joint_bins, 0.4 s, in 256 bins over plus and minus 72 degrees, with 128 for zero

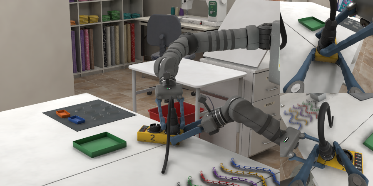R joints 86 29 -93 80 -83 47 -43, 664 23 72, 24 69 -68, 95 -32 0, 51. L joints 29 18 -30 105 -163 69 -21, 644 22 25, 66 -57 -49, -66 -76 0, 74. Camera 1391 1411 661, -38 -88 -29, -92 40 -1

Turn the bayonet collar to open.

126 121 132 108 139 152 85 130 128 128 128 128 128 128 128 133
